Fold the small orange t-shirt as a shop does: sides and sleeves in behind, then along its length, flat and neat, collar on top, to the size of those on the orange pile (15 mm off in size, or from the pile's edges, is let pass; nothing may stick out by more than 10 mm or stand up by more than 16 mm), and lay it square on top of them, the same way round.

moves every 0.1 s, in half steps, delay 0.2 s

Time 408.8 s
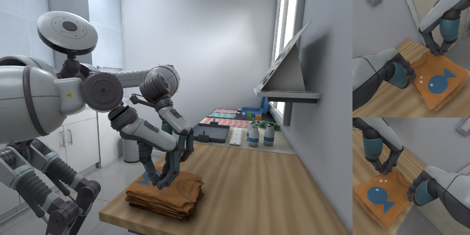C511 R486566372500600507600500499000t520552653i531565655m505564654e353523327 L497566404496600494418500557000t520446651i532436655m505437654e481498538

R492502502 L489504502
R497500501m501499499 Lm501500500
hold
Li500501500
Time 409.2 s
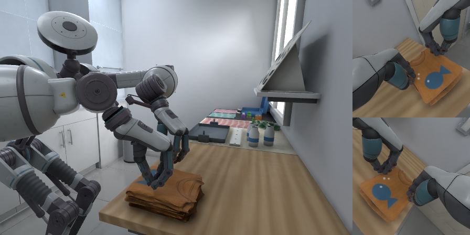C511 R483566372500600507600500499000t520552652i531565655m505564654e350521327 L494566405496600494418500557000t519449651i531435655m504436655e482499539

hold
R500504500 L500502500t501499500m500501499
R500508500 L500506500
R500510500 L500510500
R500512500 L500512500i499501500
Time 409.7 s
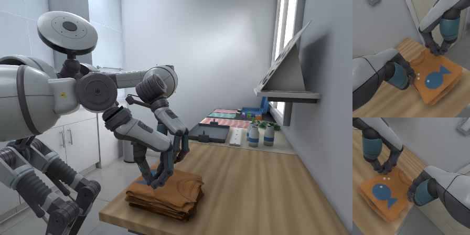C511 R483567372500600507600500499000t520552652i531565655m506564654e350521327 L494567405496600494418500557000t519449651i531435655m505436654e482499539

R500514500 L500514500
R500516500 L500516500i499502499
R500516500 L500518500t502498500i500502499
R500518500 L500518500i500503499m501502500
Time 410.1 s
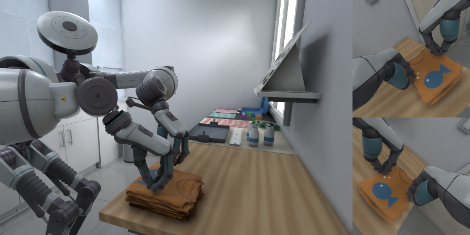C511 R483569372500600507600500499000t520552652i531565655m506564654e350521327 L494569405496600494418500557000t519449651i531435655m505436654e482500539

R500518500t502508498i499492498m500494499 L500518500t503487496i499511496m501505498e500504500
R500518500t503521493i499484495m500490497 L500516500t504475491i498519493m501509496
R500516500t505532486i498476490m501487495 L500514500t506469486i498523489m501511494
R500514500t505533485i498477489m501488494 L500514500
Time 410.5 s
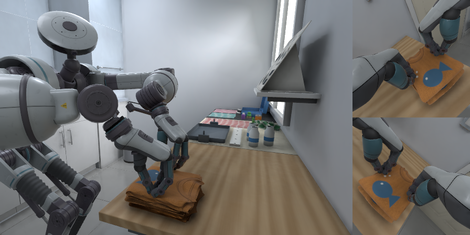C511 R483573372500600507600500499000t520552652i531565655m506563654e349522327 L494573405496600494418500557000t520448652i531437655m506437654e482502539

R500510500t506532485i497477489 L502512501
R500510500 L502510501
hold
L500508500
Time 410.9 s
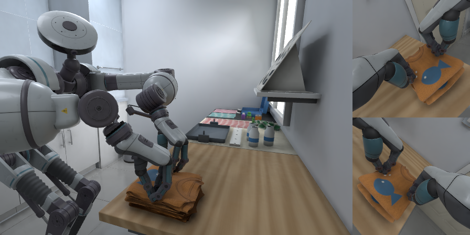C511 R483575372500600507600500499000t518554652i529562655m504559654e349522327 L494575405496600494418500557000t518445651i529438654m506437654e482503539

hold
L502508501
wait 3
R501502498 L502504501
R501496498 L502500501
R500492500 L502494501
R500488500 L502490501
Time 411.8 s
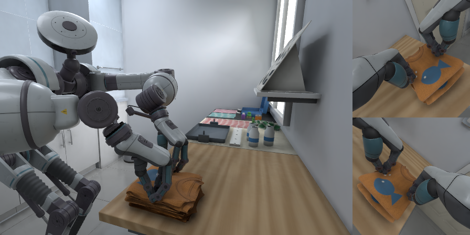C511 R483575372501600507600500499000t518554652i530562655m504559654e349522327 L494575405496600494418500557000t518445651i529437654m506437654e482504539

R500484500 L500486500
R500482500 L500482500
R500480500 L500478500e499482502
R501478498 L500478500e499480502
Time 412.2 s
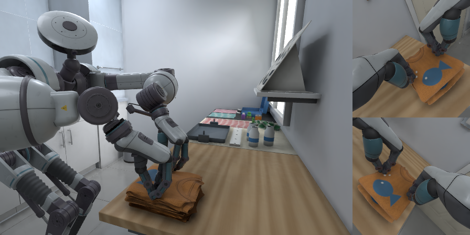C511 R483573372500600507600500499000t518554652i530562655m504559654e349522327 L494573405496600494418500557000t518445651i529437654m506437654e482503539

R507476493e506492499 L509476501
R515476486e510494500 L519476504
R528474473e519506501 L539474510
R538478466t503498501i500502500m502505501 L553476512t506476489i499518491m500508495
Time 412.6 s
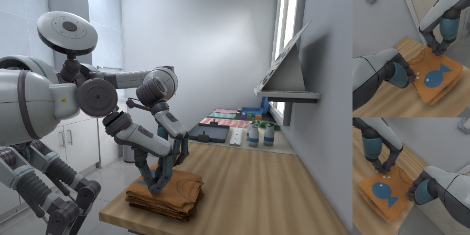C511 R484569372500600507600500499000t518554652i530562655m504559654e350521327 L494569405496600494418500557000t518445651i529437654m506437654e482499539

R544482460 L559482509
R545490463 L557490505t506475489
R541496465t502500500 L554494503t505480491i494510495m501508496e500500500
R539496468t502504498i500496498m500499499 L549494502t503489496i495503499m501506498e499496497
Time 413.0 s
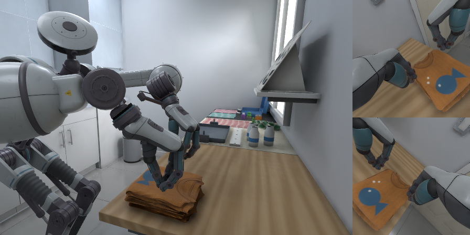C511 R491564365500600507600500499000t519553653i530565655m505562655e356523328 L504564407496600494418500557000t520443650i535442652m506437654e482498542

R536494472t502502499i500497499m500499499 L548496501t502497499i496499500m500503499
R537496474i500498499m500500499 L545498502t502505501i499497501m500501499
R536500476t501501500 L540498501t502508502i500495502m499500500
R533500477 L539498500t502507501i501496502
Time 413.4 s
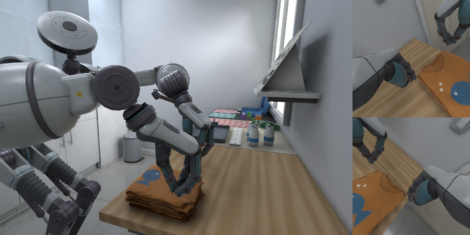C511 R500562358500600507600500499000t520553652i531565655m505563654e363526329 L515562408496600495418500557000t518440650i531441653m505435655e482498541

R529498479t501501499m500499500 L534500499t501507502i502496502
R527498482 L529500500i502495502m500499501
R523500487 L524500500t501507502e499496494
R517500490 L522500500t500507501
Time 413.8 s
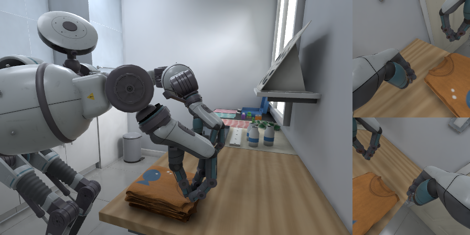C511 R507562353500600507600500499000t520553652i531565655m505564654e370529330 L523562408496600495418500557000t517442649i532441654m504435655e482500540

R509500494i500499500 Li501496501
Lt501497499i500503499m500502499
Lt503483494i498512495m501507496
Lt505472488i496520490m501511494
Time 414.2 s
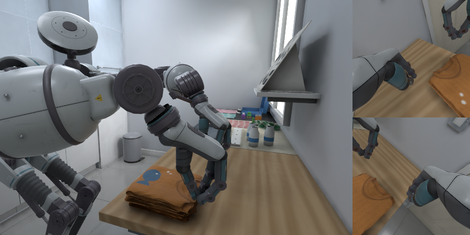C511 R511562351500600507600500499000t520552652i531565655m505563654e374530331 L528562408496600494418500557000t517449650i533436655m504434656e482500539

Lt505476489i497515492
R497504501 L496502502500498500500t504490495i501503498m501501498
R494506501 L489504505499494502500t504517502i503482502m500485501
R491506499 L483506508497492501500t500537505i499464505m501472501
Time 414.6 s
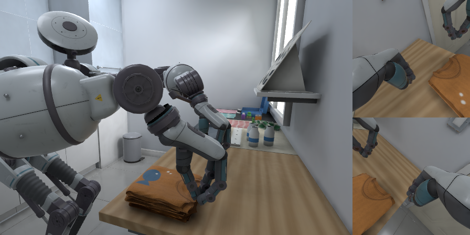C511 R511562351500600507600500499000t520552652i531565655m505563654e374530331 L528562408496600494418500557000t515442648i529440653m502436654e482500539

R490506500 L477506509497492501500t499536506i500465505m501474502
R489510502 L476508510497490501500t500526502i500480501m502484500
R487512501 L476510510497488501500t500511501i498493500
R486512500 L474512509499488502500t501505501i498499499
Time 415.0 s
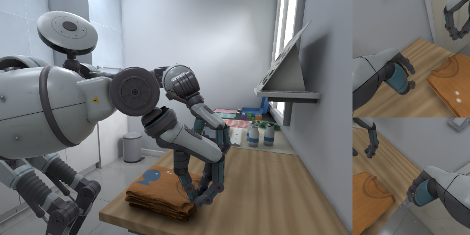C511 R509563351500600507600500499000t520552652i531565655m505563654e372530331 L524563409496600493415501553034t519467651i534413656m503412655e482500541

R486514500 L473512508498486503500t501501501i498500499
R487516501 L473514508496484502500e501498503
R489516502 L473516508496484502500
R489516502 L475514507497484501500t501499501i499500500m501501500
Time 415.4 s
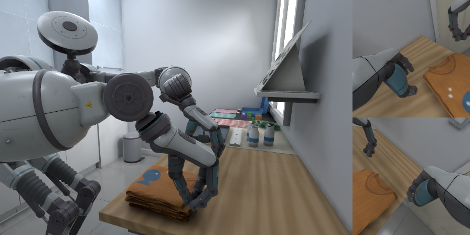C511 R506566351500600507600500499000t520552652i531565655m505563654e368530330 L519565411496599490410501544051t519478652i532407656m505407655e482501544

R490516500 L477516509496484502500i499501500
R490518500 L479516505496484502500t502499500
R492518502t501501500 L483516503498484503500
R496516502 L486516500499488502500t501500500
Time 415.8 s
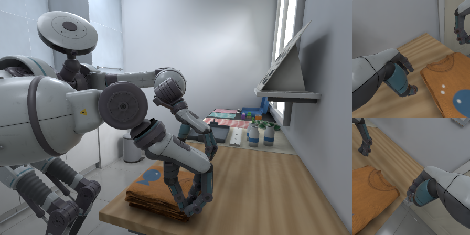C511 R504570351500600507600500499000t520552652i531565655m505563654e366529330 L513569412496599486406501533049t520477653i531407655m506407655e482502545

R499516502 L488518499500494500500
R498516503 L490518500500496500500
R498516503e496494499 L491518499499496502500e501504496
R499514502 L492516497499496502500
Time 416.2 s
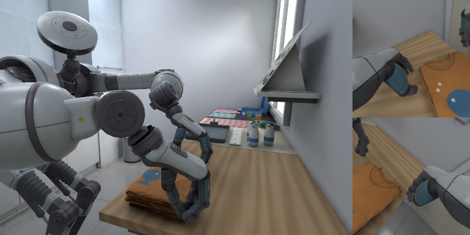C511 R503573352500600507600500499000t520552652i531565655m505563654e364530330 L510572413497599484403501525049t521477653i530408655m506408655e482504544

R497512501 L492514497500496500500
R499514502 L495514497
R499512502 L498512496500498500500
R499510502 L499510497
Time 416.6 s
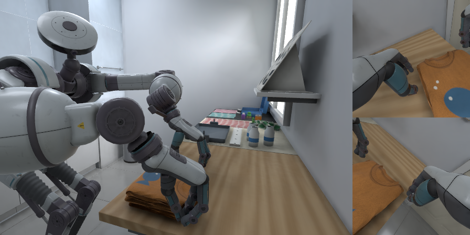C511 R502576352500600507600500499000t520552652i531565655m505563654e363529329 L509575412496599484402500522049t521477653i530408655m506408655e482505543

R500506500 L498508499500498500500
L498504499
hold
hold
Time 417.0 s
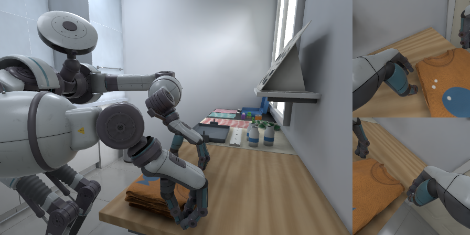C511 R502578353500600507600500499000t520552652i531565655m505563654e363530329 L508578412497599483402500520049t521477653i530408655m506408655e482507542

hold
R499500502 L501500498
R501500503 L499500497
R501500503 L498500496
R502500504 L498500496
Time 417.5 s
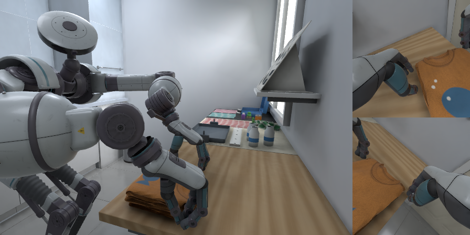C511 R502578353500600507600500499000t520552652i531565655m505563654e363530329 L508578412497599483402500520049t521477653i530408655m506408655e482507542

R501500506 L499500494500498500500
R500500507 L499500494
R500500507 L499500494
R503500507 L500500493500498500500
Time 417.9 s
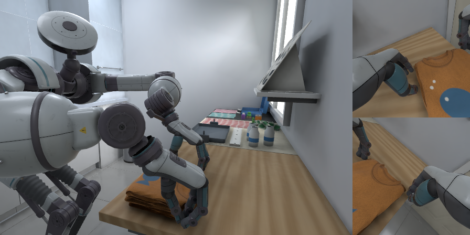C511 R502578354500600507600500499000t520552652i531565655m505563654e364530330 L508578410497599483402500520049t521477653i530408655m506408655e482507541

R503500507 L498500492
R503500507 L498502492
R502500508t502513495i499489496m501492498 L497500493
R502500508t504525489i499481492m501488495 L499500494
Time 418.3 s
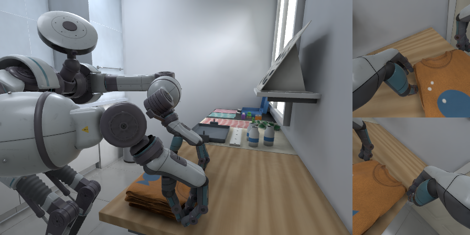C511 R503578355500600507600500499000t520552652i531565655m505563654e364530330 L508578409497599483402500519049t521477653i530408655m506408655e482507539

R501500506t505531485i498477489m501487494 L499500494500498500500
R501500506t505531486i496480491 L499500494
Rt505525488i494485493
R501500503i498481491 L499500497
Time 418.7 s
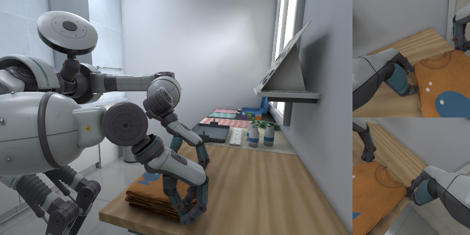C511 R503578356500600507600500499000t519559650i533558653m504560654e365531330 L507578408497599483402500518049t521477653i530408655m506408655e482508537

Rt508524489
Rt509525489i500479490
hold
hold
Rt508524488
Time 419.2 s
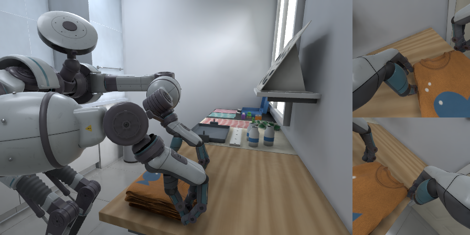C511 R503578357500600507600500499000t517560650i530560654m503561655e365531330 L507578407497599483402500518049t521477653i530408655m506408655e482508537

hold
hold
hold
hold
hold
Lt501499500
hold
hold
hold
hold
Lt501500500
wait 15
Lt500501500
hold
hold
hold
hold
hold
hold
hold
hold
hold
Lt500499500
hold
R499500497 L501500503
R499500494 L501500506e501494503
R499498494 L503500507e501496506
R498498492 L503500507e500494510
R497500491 L503500509
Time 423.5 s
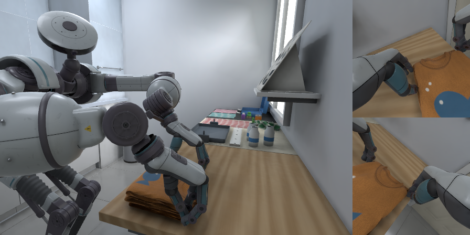C511 R503578356500600507600500499000t517561650i530560654m503561655e365531330 L507578408497599483402500518048t521476653i530408655m506408655e482507537

R497500491 L503498509
R498500492t504491503i500504501m503503500 L502500511
R500498490t503490503i501505501m502503500 L502498508
R498500492t503490502m502503500 L503500507
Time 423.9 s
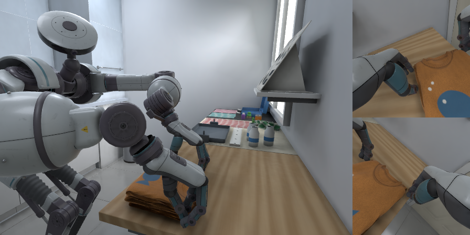C511 R502578355500600507600500499000t517561650i530560654m503561655e364530330 L508578410497599483402500518048t521476653i530408655m506408655e482507539

R497500493t502493501i501501500m500501500 L502500504
Rt501493501i501501501 L501500503
hold
Ri501502501m499502501
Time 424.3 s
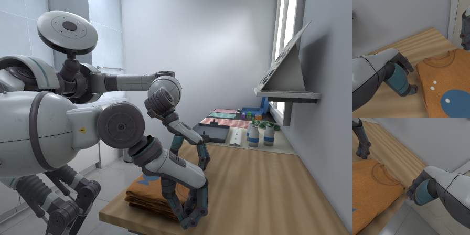C511 R502578353500600507600500499000t518559649i531563654m505564655e363530329 L508578411497599483402500518048t521476653i530408655m506408655e482507540

Rt500494501i501503501
Rt500493501i502504501m498503501 Lt500498500i500504500m500503500
R499500497t500487502i502510503m498508502 Lt500495500i500507500m500506500
R498500496t500479502i501517502m499516501 L503500499
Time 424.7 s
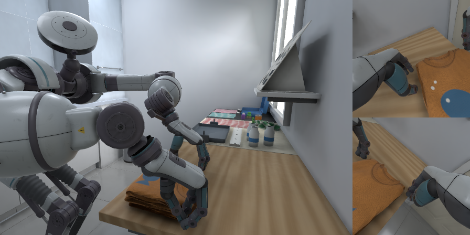C511 R502578353500600507600500499000t518556649i533563655m504565655e363530329 L508578411497599483402500518048t521476653i530408655m506408655e482507541

R496498495t500477502i501521501m500520501 L504500498t500496500m500504500
Rt501483501i499514499m501515500 L505500496500498500500i500503499m500502499
R498498496t501492501i499509498m502508499 L505500496t500493499i499506499m500503499
Rt502498501i497503499m502502499 L505502496t500498500i499500500m500501500
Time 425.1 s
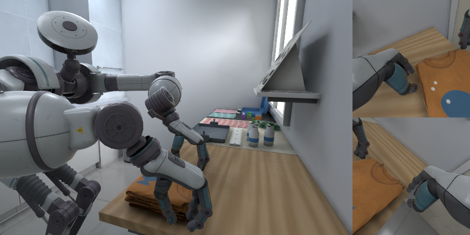C511 R502578352500600507600500499028t518534652i534582657m502583656e363530329 L509578411497599483402500518037t522471653i530414655m506414655e482507540

R498498499i498501499 L505502496i500498500
R500498500t501501500i498500499m501499499 L505500496498498499500
R502498501t501501500i499499499 L505500496
R505500503 L505502496500498500500t500501500
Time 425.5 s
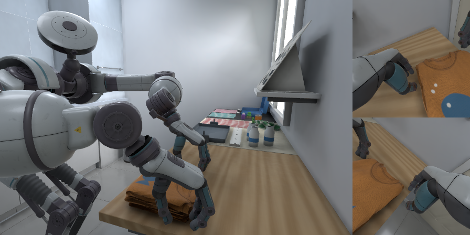C511 R501578352500600507600500499037t520529653i532586655m505587655e362529329 L510578410497599483401500517033t522468653i530415655m506415655e482507539

R507500505t501501501i499499500m501499500 L505502496
R508500506 L505500496
R507500507 L506500499
R505500506 L504500498
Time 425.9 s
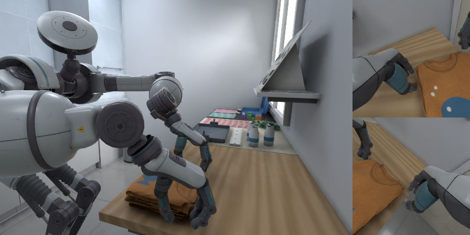C511 R502577352500600507600500499035t521530653i530586655m506585655e363530329 L511578409498599483401500515034t521469653i530415654m506415655e482508538

hold
R502500501 L500500500
hold
hold
R499500502
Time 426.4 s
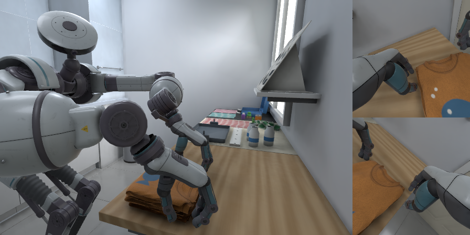C511 R503577353500600507600500499034t521531653i530585655m506585655e365531330 L512578409498599483401500515034t521469653i530415654m506415655e482508538

R499500504 L501500498
R498500506 L501500496
R497500508 L501500496
R497500508 L501502496
R499500509 L502500494
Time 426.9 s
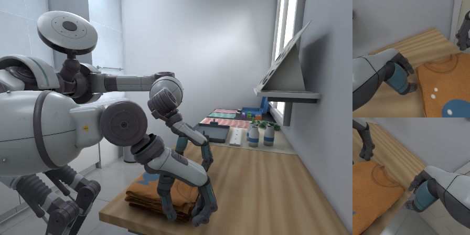C511 R503577354500600507600500499034t521531653i530585655m506585655e364531330 L512578409498599483401500515034t521469653i530415654m506415655e482508538

R499500509 L500500493
R496500509 L500500493
R494498508 L500500493
R495498507 L497498493
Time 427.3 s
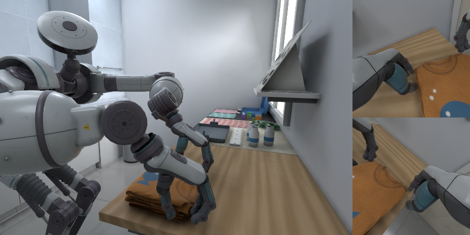C511 R503577356500600507600500499034t521531653i530585655m506585655e364531330 L512578407498599483401500515034t521469653i530415654m506415655e482508536

R495500507 L497498493e499492494
R495500507 L497498493
R497498505 L497498493
R498498503 L499498494
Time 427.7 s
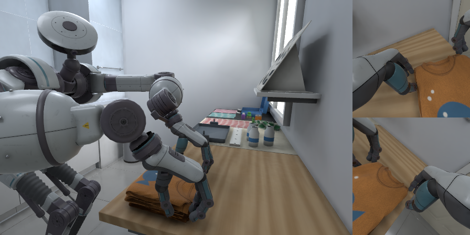C511 R502577357500600507600500499034t521531653i530585655m506585655e364530330 L512578406498599483401500515034t521469653i530415654m506415655e482508535

R498500503 L498498496
R496500502 L499500497
L499500497
hold
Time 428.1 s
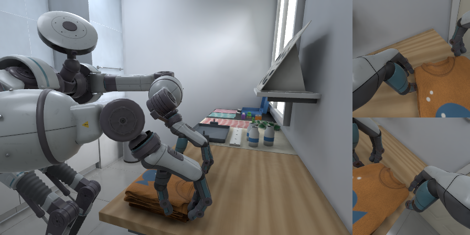C511 R501577358500600507600500499034t521531653i530585655m506585655e363530329 L511577405498599483401500515034t521469653i530415654m506415655e481507534

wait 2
R500500500500502500500
R502500501500504500500
R501500503500506500500
R501500503500508500500
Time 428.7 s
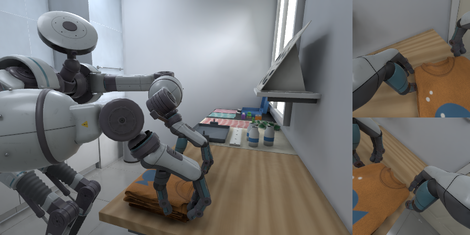C511 R501577359500600507600500499034t521531653i530585655m506585655e363530329 L511577405498599483401500515034t521469653i530415654m506415655e481507534

R501500503500508500500
R499498504500508500500
R499498504500510500500
R501500503500512500500
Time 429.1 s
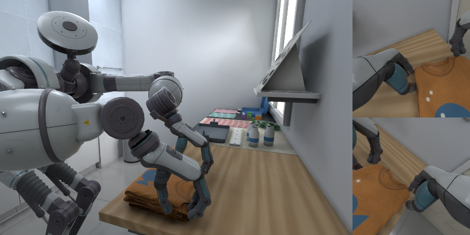C511 R501577359501600507600500493034t521531653i530585655m506585655e363530329 L511577405498599483401500515034t521469653i530415654m506415655e481507534

R499500504500512500500 L499500502
R499500504500510500500 L501500503
R499500504500510500500 L502500504
R499500504500510500500 L502500504
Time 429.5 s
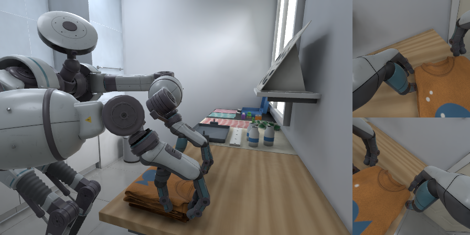C511 R501577360501600507599500485034t521531653i530585655m506585655e363530329 L511577405498599483401500515034t521469653i530415654m506415655e481507534

R501500503499508502500
R501500503500508500500 L501500503
R501500503500506500500 L501500503
R501500503500504500500 L502500504
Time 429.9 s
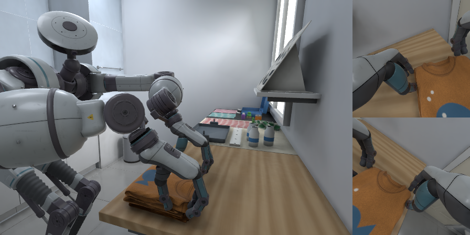C511 R501577361502600507598500478034t521531653i530585655m506585655e364531330 L512577405498599483401500515034t521469653i530415654m506415655e482507534

L501500503
R500500500500502500500
hold
R500500500
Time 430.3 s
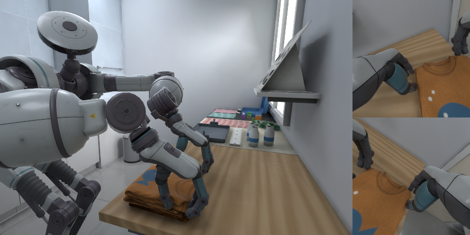C511 R501576361502600507597500475034t521531653i530585655m506585655e364531330 L512577406498599483401500515034t521469653i530415654m506415655e482507535

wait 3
L501500503
R502500501500502500500 L501500506
R502502501500504500500 L503500507
R501502503500504500500 L503500507
